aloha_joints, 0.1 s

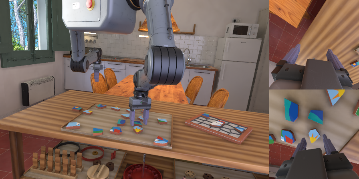R joints -38 33 -34 128 -4 -79 -12, 119 -166 61, 0 0 -100, 88 -48 0, 58. L joints 5 4 35 97 3 -104 -72, 389 495 133, 0 0 -100, -57 -82 0, 94. Torso joints 596. Base. Camera -558 -682 423, 75 62 -23, 65 -76 7
[0.093, 0.074, 0.603, 1.694, 0.044, -1.815, -1.250, 1.00, -0.668, 0.580, -0.586, 2.226, -0.065, -1.372, -0.203, 0.62, 0.596, 0.000, 0.000, 0.000]

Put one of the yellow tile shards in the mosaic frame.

[0.093, 0.074, 0.603, 1.694, 0.044, -1.815, -1.251, 1.00, -0.675, 0.569, -0.571, 2.224, -0.071, -1.372, -0.213, 0.62, 0.596, 0.000, 0.000, 0.000]
